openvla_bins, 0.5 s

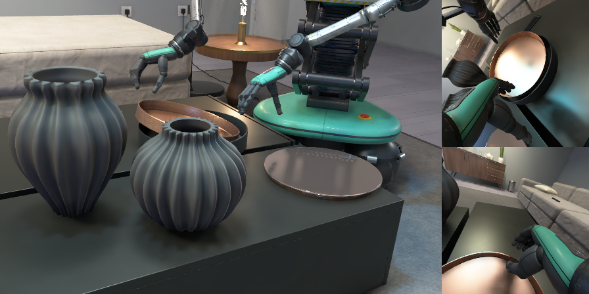R -217 -176 1441, -24 97 -4, -96 -24 -13, 36, tips 15 21 124, 21 72 125, 4 72 125, -12 73 122, -28 75 109. L 118 -109 1481, -5 98 17, 98 2 18, 96, tips 15 12 123, 21 -106 124, 4 -106 126, -12 -107 122, -28 -104 102. Camera 810, 5 -93 -37

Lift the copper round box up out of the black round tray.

125 129 130 128 127 131 96 128 128 128 128 128 128 128 128 128 128 128 128 128 128 128 121 131 135 119 141 128 255 128 128 128 128 128 128 128 128 128 128 128 128 128 128 128
